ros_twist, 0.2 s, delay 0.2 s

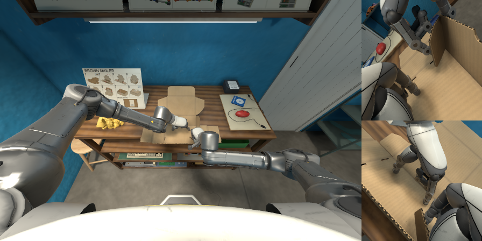R 485 -86 866, 0 0 -100, 97 23 0, 25, tips 14 22 134, 16 78 136, 7 47 80, -11 44 71. L 589 -5 835, 18 -2 -98, -4 100 -2, 68, tips 9 8 133, 16 -106 136, 7 -47 80, -11 -43 71. Base. Head 0 52. Camera 129 -1 1543, 61 0 -79, 0 -100 0

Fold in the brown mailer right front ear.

right_twist: {linear: {x: 0.000, y: 0.000, z: 0.000}, angular: {x: 0.00, y: 0.00, z: 0.00}}
right_gripper: {position: 0.011}
right_thumb: {thumb_x: -0.001, thumb_y: 0.024, thumb_z: -0.008}
right_index: {index_x: 0.007, index_y: -0.068, index_z: -0.015}
right_middle: {middle_x: 0.004, middle_y: 0.000, middle_z: -0.019}
right_ring: {ring_x: 0.001, ring_y: 0.000, ring_z: -0.017}
left_twist: {linear: {x: 0.000, y: 0.000, z: 0.000}, angular: {x: 0.00, y: 0.00, z: 0.00}}
left_gripper: {position: 0.053}
left_thumb: {thumb_x: 0.000, thumb_y: 0.000, thumb_z: 0.000}
left_index: {index_x: 0.000, index_y: 0.000, index_z: 0.000}
left_middle: {middle_x: 0.000, middle_y: 0.000, middle_z: 0.000}
left_ring: {ring_x: 0.000, ring_y: 0.000, ring_z: 0.000}
cmd_vel: {linear: {x: 0.000, y: 0.000}, angular: {z: 0.00}}
head: {pan: 0.00, tilt: 0.00}
